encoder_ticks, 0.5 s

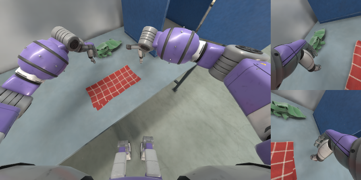R joints 92 25 -83 89 37 -72 70, 593 -35 902, 0 0 -100, 100 0 0, 36, tips 15 21 125, 21 72 125, 4 72 125, -12 73 121. L joints 64 45 -40 93 38 -69 32, 593 261 903, 0 0 -100, -100 0 0, 35, tips 15 -22 124, 21 -72 125, 4 -72 125, -12 -72 121. Torso joints 455. Base. Head 0 62. Camera 140 1 1322, 47 0 -88, 0 -100 0
3096,2328,1106,3057,2464,1227,2840,36,15,21,125,21,72,125,4,72,125,-12,73,121,2780,2555,1592,3106,2484,1265,2416,35,15,-22,124,21,-72,125,4,-72,125,-12,-72,121,455,0,0,2048,2048,2754

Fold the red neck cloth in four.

3096,2329,1107,3057,2464,1227,2840,35,15,21,125,21,72,125,4,73,125,-12,72,122,2780,2555,1592,3107,2483,1264,2417,36,15,-21,124,21,-73,125,4,-73,125,-12,-72,121,455,-3,17,2021,2048,2753
